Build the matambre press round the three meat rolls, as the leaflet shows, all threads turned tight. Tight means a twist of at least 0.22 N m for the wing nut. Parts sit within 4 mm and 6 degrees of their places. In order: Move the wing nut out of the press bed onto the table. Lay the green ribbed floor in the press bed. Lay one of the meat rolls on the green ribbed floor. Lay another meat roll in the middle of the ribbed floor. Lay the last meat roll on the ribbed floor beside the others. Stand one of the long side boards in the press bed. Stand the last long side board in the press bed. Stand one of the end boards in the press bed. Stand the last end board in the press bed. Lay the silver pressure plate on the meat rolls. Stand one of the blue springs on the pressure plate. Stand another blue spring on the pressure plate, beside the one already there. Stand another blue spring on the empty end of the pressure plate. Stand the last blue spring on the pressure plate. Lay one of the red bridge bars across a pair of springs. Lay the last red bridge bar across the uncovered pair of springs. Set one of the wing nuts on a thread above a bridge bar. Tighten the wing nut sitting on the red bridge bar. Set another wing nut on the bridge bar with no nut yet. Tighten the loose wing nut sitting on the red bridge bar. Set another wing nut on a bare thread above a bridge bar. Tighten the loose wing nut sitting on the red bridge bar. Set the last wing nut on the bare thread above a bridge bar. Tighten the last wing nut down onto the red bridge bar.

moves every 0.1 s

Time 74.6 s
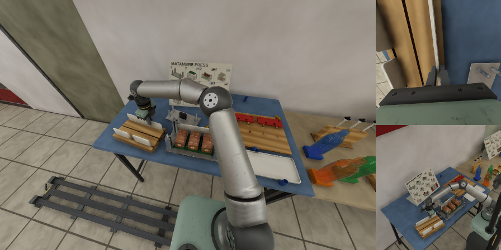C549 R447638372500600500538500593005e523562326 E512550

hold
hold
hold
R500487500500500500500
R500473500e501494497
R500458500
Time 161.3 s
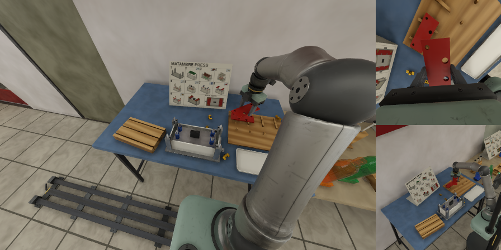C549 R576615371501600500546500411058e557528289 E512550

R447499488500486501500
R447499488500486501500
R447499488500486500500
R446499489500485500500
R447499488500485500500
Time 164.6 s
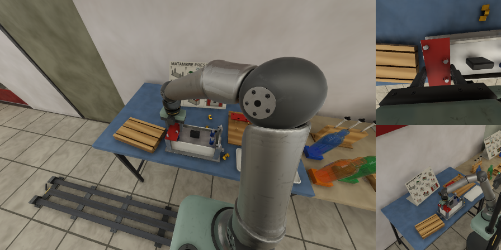C549 R485627351499600501597501477058e534526287 E512550

R500501500500500500512
hold
hold
hold
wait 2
R500488500
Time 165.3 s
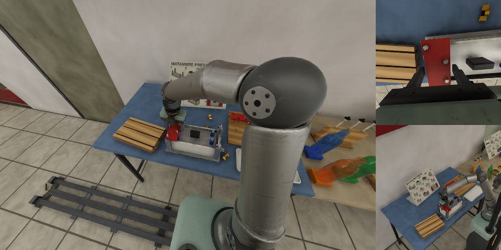C549 R485628351499600501597501477070e534526287 E512550

R503477501500499500510
R514477505500494500500
R526484511500489500500
R536491515500486500500
R542497517500484500500
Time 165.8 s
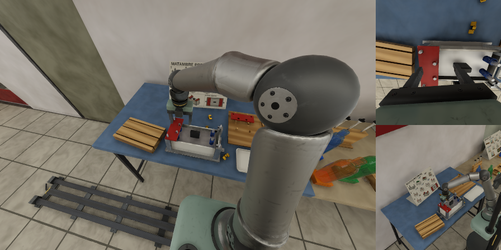C549 R495618355499600501600501491080e538524283 E512550

R545500518500482499500
R545500517500482499500
R544500517500482500500
R545501518500482500500
R545501518500482499500
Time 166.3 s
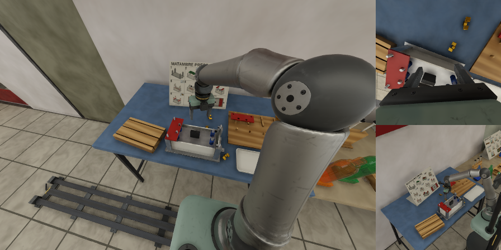C549 R520618365499600500597501526080e546525285 E512550

R544500517500482499500
R544500518500482500500
R545501518500482500500
R545500518500483499500
R544499517500483499500
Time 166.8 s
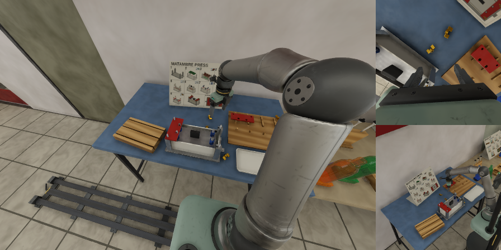C549 R545618375499600500582501557080e555528290 E512550

R544500518501482500500
R545501518501482500500
R545500518500482500500
R544501517500482499500
R544504517500482499500
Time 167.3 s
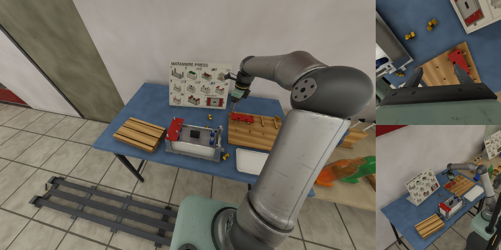C549 R570618384499600500558501581080e566535297 E512550

R542508516500482500500
R539516516501482500500
R535522514501483500500
R529528512500486499500
R521530509500490499500e518519511
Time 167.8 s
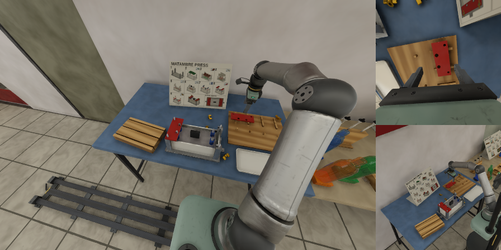C549 R590628392499600499529501596080e578545306 E512550

R511524504501494499500e512512506
R504516501501498500500
R500508500
hold
hold
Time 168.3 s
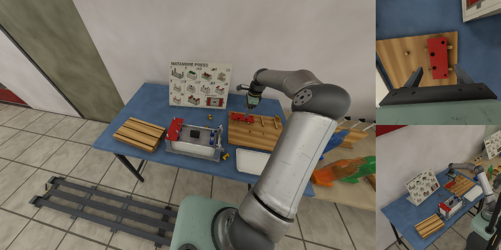C549 R593636393500600500524500597080e581549308 E512550

hold
R500511501500499500500
R500523502
R500530502
R499530501
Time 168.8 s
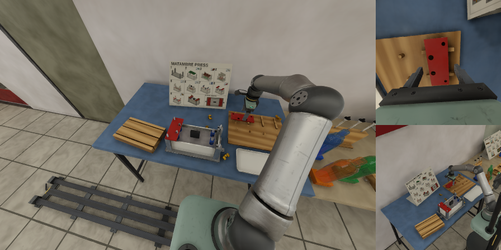C549 R593646394500600500523500597080e582552310 E512550

R499524501
R500517500
R500508499
R500502500
hold
